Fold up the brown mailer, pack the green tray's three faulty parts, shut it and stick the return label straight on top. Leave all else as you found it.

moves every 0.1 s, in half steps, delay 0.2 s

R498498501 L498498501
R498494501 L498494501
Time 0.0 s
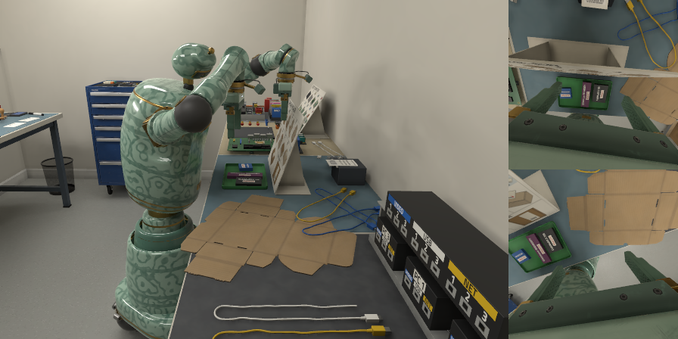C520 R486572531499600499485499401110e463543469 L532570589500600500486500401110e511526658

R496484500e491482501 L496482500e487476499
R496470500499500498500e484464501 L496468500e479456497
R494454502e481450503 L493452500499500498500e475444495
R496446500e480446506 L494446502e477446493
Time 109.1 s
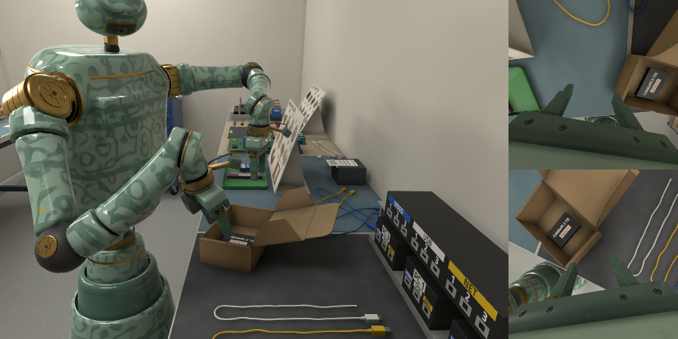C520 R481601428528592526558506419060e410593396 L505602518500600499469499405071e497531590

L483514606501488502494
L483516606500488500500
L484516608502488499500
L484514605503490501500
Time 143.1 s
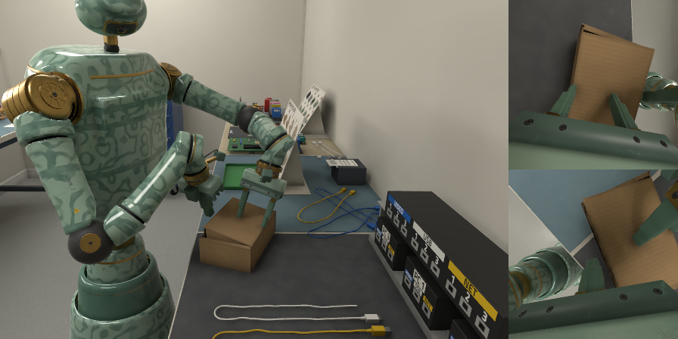C520 R469611472518594530586499450000e417599412 L498616462477595481408485536060e499563546

R506468439 L496514500494496483500
R508472442
R506482465
hold
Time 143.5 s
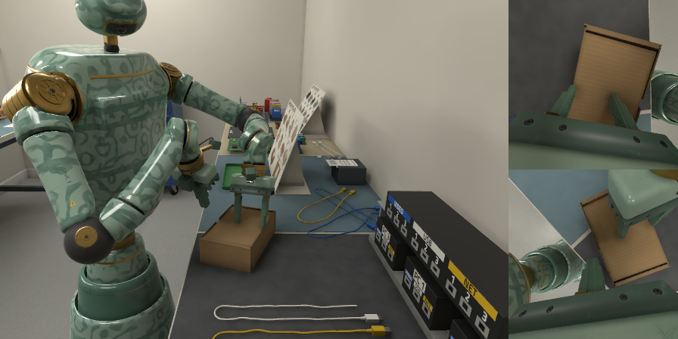C520 R468603462519594530586499450000e419591400 L498618462495596474406504534059e499565549

R499498498
hold
R502498492501500497500 L496504500
R506492454502504485500e457518492 L496484500
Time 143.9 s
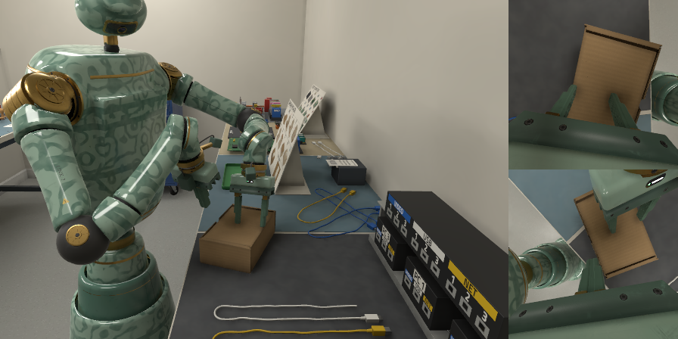C520 R469601459518594530586499450000e419590398 L498618462494596474406503534059e499565549

R510486413503510472500e420530490 L494462506500502500466
R511482391503512467500e402534496 L494448528492502503500
R511482388502512466500e404534509 L490450551485500507500
R512484390502512466500e411534524 L491454568482500509500
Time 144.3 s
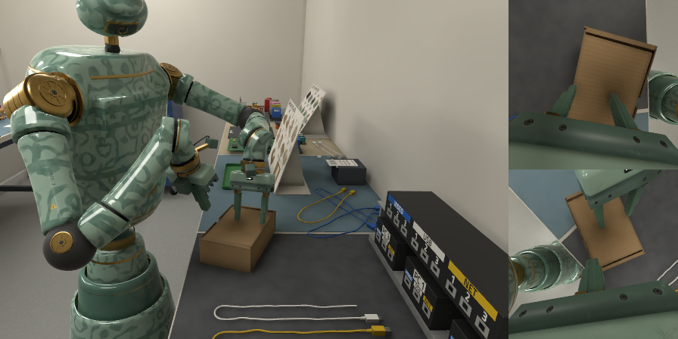C520 R471599447532590531583489446000e405595396 L497613463494596474406503534034e500562552

R517486389502512466536e429532534 L491454568483502511500
R526490388501512468500e454528539 L490454566483502511500
R532498391501512471500e479524542 L489458561483502511500
R540502396500510474500e502520539 L494474542
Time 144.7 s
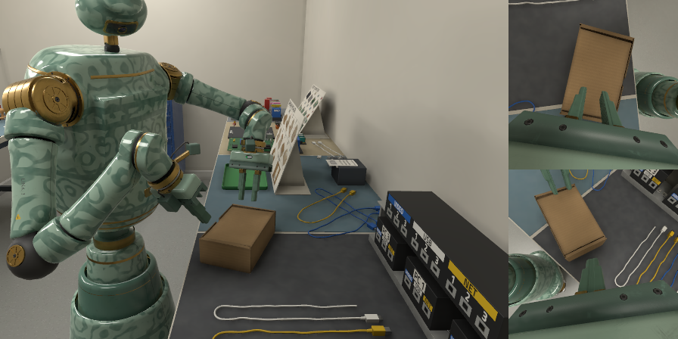C520 R474595424555578529574471439012e390601402 L496602476488592462406502534026e499560572

R546504397501510476500e519514530
R549506395501510476500e530510524 L500498500498500501500
R549506395501510476500e537504517
R548504400501510476500e543498511 L498500501
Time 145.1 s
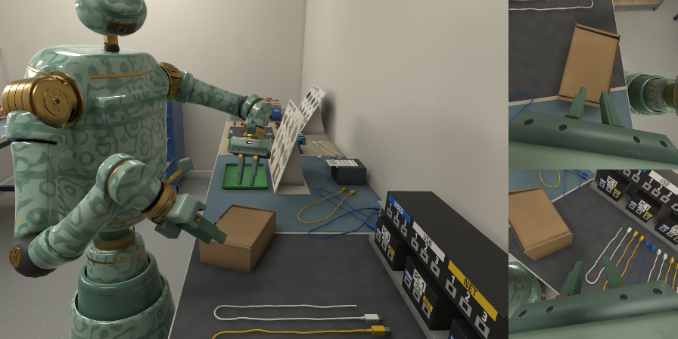C520 R483596402570567526564459434036e393604408 L495598483484589456406500535026e497560579

R548502400501510476500e547492503
R548504398504510476500e550488496
R546504404502508477500e548484490
R529502441500506486500
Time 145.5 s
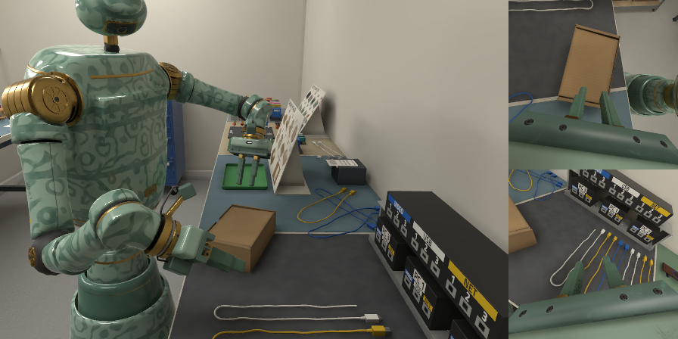C520 R494597380581553523552450430036e403602408 L495598483484588456406501534026e497560579

hold
hold
hold
hold
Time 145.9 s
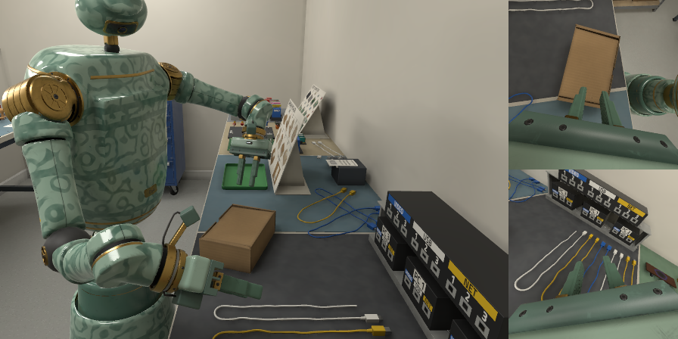C520 R499597370586546521546447429036e406601407 L495598483484588456406500534026e497560579

R502500499e473496477
R502498499e444486450
R499498498e434476438
Re436468437
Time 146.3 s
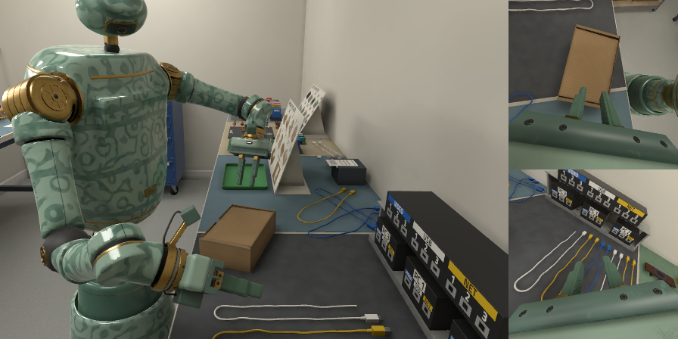C520 R499598370586546520545447428036e401599402 L495598483484588456406500534026e497560579

R498498501e441462438
R500496500e447456439
Re455448441
Re460444445
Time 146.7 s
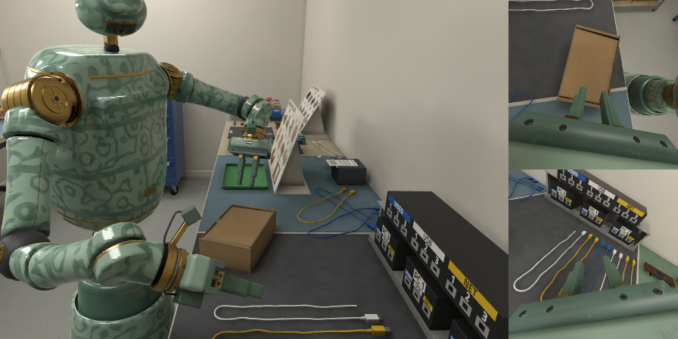C520 R499597370586546520545447428036e389592389 L495598483484588456406500534026e497560579

R497498499499500498500e472456461
Re486480483
hold
hold
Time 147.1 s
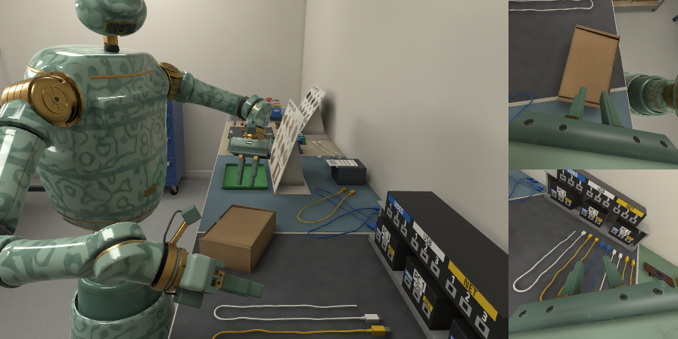C520 R499598369586546520545447429036e383583380 L495598483484588456406500534026e497560579

B500500502
B501501508
B502502517
B503504528
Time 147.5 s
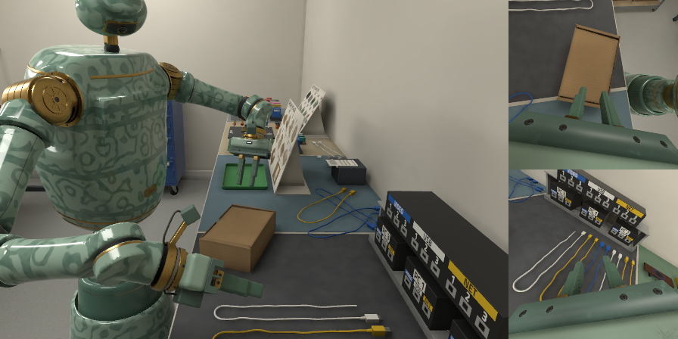C520 R499597370586546521545447429036e385583380 L495598483484588456406500534026e496560580

B503505538
B504506546
B504507554
B505508561
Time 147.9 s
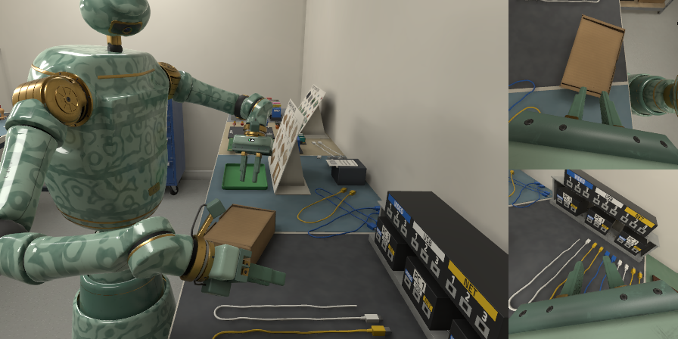C520 R513598382584546529552447433036e399583382 L498598494488588454403500525026e489560592

B506508568
B507509574
B506510578
B506511580
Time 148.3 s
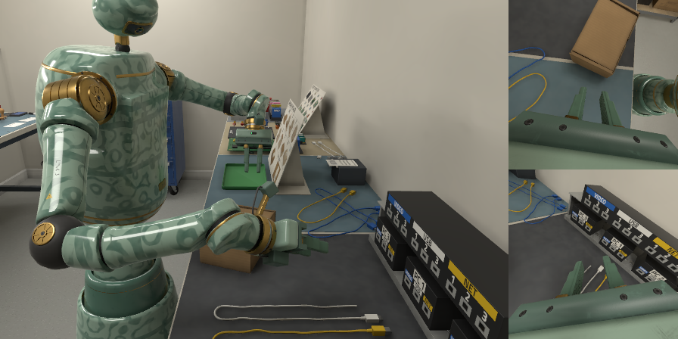C520 R537597409577546544563447444036e427583389 L501598517497588453400500507026e473560613

B507511582
R498498501 B507510583
B507510581
B507510580
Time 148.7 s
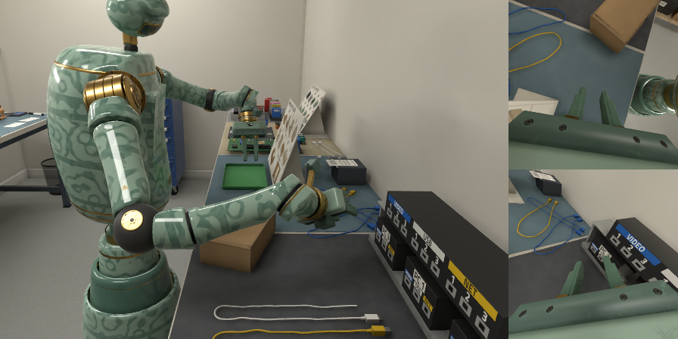C520 R559597450565546561575447461036e457583404 L499598546508588454401500483026e449560633

B506510576
B506509572
B506509566
B505508560
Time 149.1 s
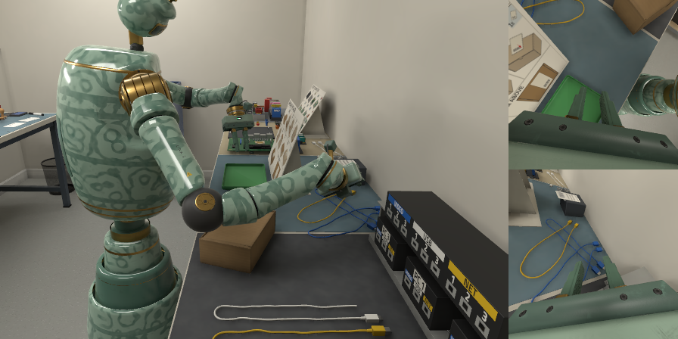C520 R571598493549546574582447479036e482583425 L490598573519588457408500461026e422560645

B504507551
B504505543
B503504534
B502503525
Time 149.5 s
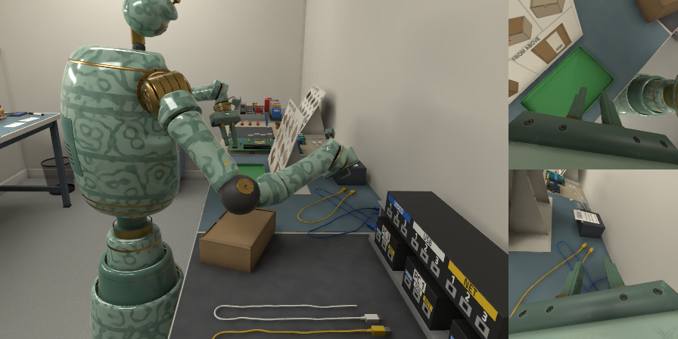C520 R573597526536546581584447493036e496583442 L479598591526588461416500446026e402560651

B501502515
hold
hold
hold
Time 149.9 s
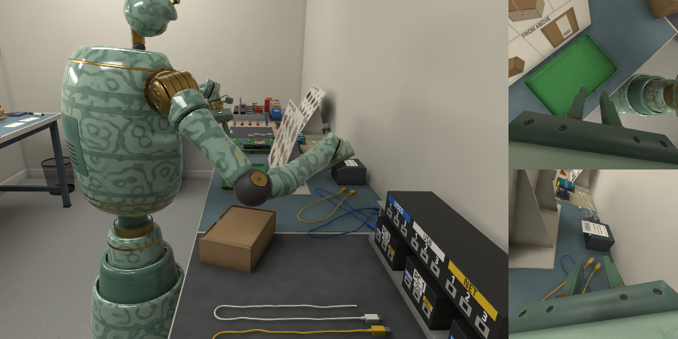C520 R572597539530546584585447499036e500583448 L475598597528588462420500440026e395560652

hold
hold
R503504541
R506510584500498500500
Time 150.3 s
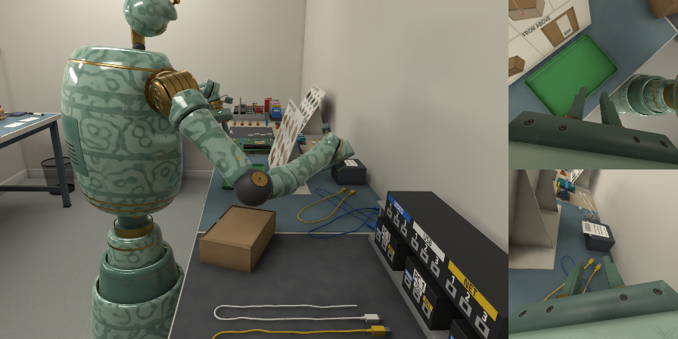C520 R572597538530546584585447499036e500583448 L475598597528588462420500440026e395560652

R509512606
R509512606498498501500
R508512602
R508516602
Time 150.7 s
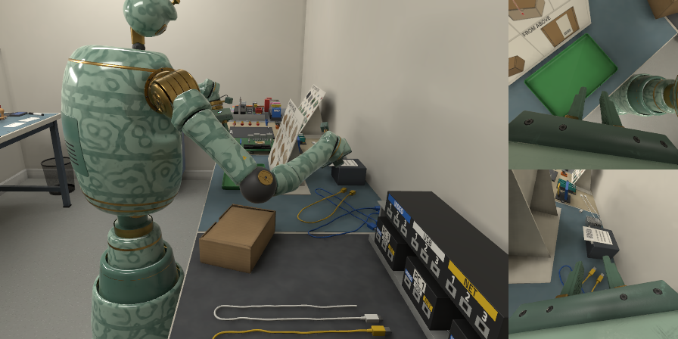C520 R573600555529546584585447500036e505586464 L475598597528588462420500440026e395560652

R510524601500500500500
R510530598
R510534598
R509534592
